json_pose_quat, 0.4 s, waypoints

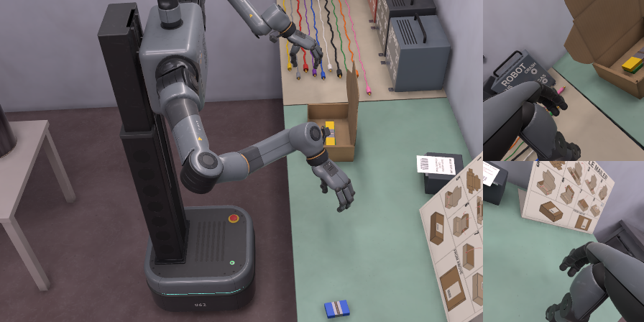R 519 -354 900, -1 1 -100, 73 -69 -1, 62, tips 17 7 123, 27 86 124, 6 86 124, -16 86 121. L 470 288 936, 4 -1 -100, -98 17 -4, 61, tips 17 -8 123, 27 -85 125, 6 -86 125, -16 -86 121. Base. Camera 350 -1508 2181, -6 72 -69, 100 2 -7
{"right": {"position": [0.519, -0.354, 0.900], "rotation": [0.006, -0.918, -0.395, 0.003], "gripper": 0.062, "thumb": [0.017, 0.007, 0.123], "index": [0.027, 0.086, 0.124], "middle": [0.006, 0.086, 0.124], "ring": [-0.016, 0.086, 0.121]}, "left": {"position": [0.470, 0.288, 0.936], "rotation": [0.013, -0.644, 0.765, -0.019], "gripper": 0.061, "thumb": [0.017, -0.008, 0.123], "index": [0.027, -0.085, 0.125], "middle": [0.006, -0.086, 0.125], "ring": [-0.016, -0.086, 0.121]}, "base": [0.000, 0.000, 0.000]}

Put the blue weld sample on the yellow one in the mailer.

{"right": {"position": [0.512, -0.501, 0.896], "rotation": [0.002, -0.965, -0.261, 0.006], "gripper": 0.063}, "left": {"position": [0.469, 0.288, 0.936], "gripper": 0.060, "ring": [-0.017, -0.086, 0.121]}}
